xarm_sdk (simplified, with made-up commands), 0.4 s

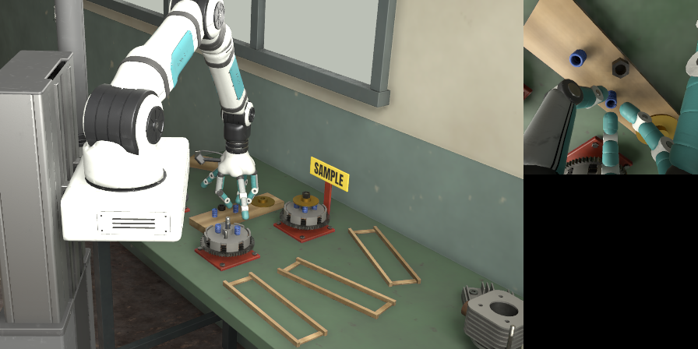R 274 567 51, 0 0 -100, 87 49 0, 22, tips 0 -19 146, 113 -36 129, 11 15 147, -11 15 146, -113 -37 129. Base. Camera 229 -1237 904, 6 92 -39, 100 -5 4
arm.set_servo_cartesian([274.0, 566.8, 51.3, -179.9, 0.2, 119.2])
arm.set_gripper_position(117)
arm.move_thumb(0.0, -18.5, 146.4)
arm.move_index(112.6, -36.4, 129.3)
arm.move_middle(11.4, 15.4, 146.9)
arm.move_ring(-11.3, 15.2, 146.4)
arm.move_little(-112.5, -36.6, 129.2)
base.move(0.0, 0.0, 0.0)

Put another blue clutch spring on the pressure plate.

arm.set_servo_cartesian([274.1, 566.3, 41.1, -180.0, 0.1, 119.2])
arm.set_gripper_position(115)
arm.move_thumb(0.0, -18.4, 146.8)
arm.move_index(112.0, -36.5, 130.0)
arm.move_middle(11.5, 15.5, 146.9)
arm.move_ring(-11.6, 15.3, 146.6)
arm.move_little(-111.9, -36.0, 130.0)
base.move(-0.2, 0.0, 0.0)
